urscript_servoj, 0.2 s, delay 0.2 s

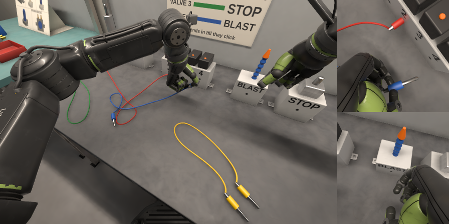R joints 102 67 -67 121 92 -102 105, 403 -249 150, -2 47 -88, 70 -62 -35, 13, tips 17 27 106, 17 67 108, 6 43 74, -10 40 66, -21 39 59. L joints 95 11 -80 83 86 -88 134, 494 -89 69, -14 -67 -73, -51 -59 63, 1, tips 18 -35 106, 18 -57 107, 6 -45 62, -10 -43 56, -22 -42 51. Torso joints 306. Base. Head 0 49. Camera 100 -3 391, 65 0 -76, 0 -100 0
servoj([1.7812, 1.1606, -1.1746, 2.1163, 1.6035, -1.7856, 1.8355]) # right
rq_move(221) # right
set_thumb([0.017, 0.027, 0.106]) # right
set_index([0.017, 0.067, 0.108]) # right
set_middle([0.006, 0.043, 0.074]) # right
set_ring([-0.010, 0.040, 0.066]) # right
set_little([-0.021, 0.039, 0.059]) # right
servoj([1.6595, 0.1840, -1.3951, 1.4556, 1.5010, -1.5387, 2.3369]) # left
rq_move(252) # left
set_thumb([0.018, -0.035, 0.106]) # left
set_index([0.018, -0.057, 0.107]) # left
set_middle([0.006, -0.045, 0.062]) # left
set_ring([-0.010, -0.043, 0.056]) # left
set_little([-0.022, -0.042, 0.051]) # left
set_torso([0.306])
set_base([0.000, 0.000, 0.0000])
set_head([-0.0004, 0.8559])

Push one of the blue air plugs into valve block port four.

servoj([1.7816, 1.1610, -1.1742, 2.1169, 1.6044, -1.7855, 1.8361]) # right
rq_move(220) # right
set_index([0.017, 0.068, 0.108]) # right
servoj([1.5812, 0.1646, -1.4046, 1.4141, 1.4505, -1.4638, 2.5305]) # left
rq_move(255) # left
set_thumb([0.020, -0.053, 0.095]) # left
set_index([0.023, -0.041, 0.096]) # left
set_little([-0.021, -0.042, 0.051]) # left
set_base([0.000, 0.000, 0.0006])
set_head([-0.0017, 0.8544])
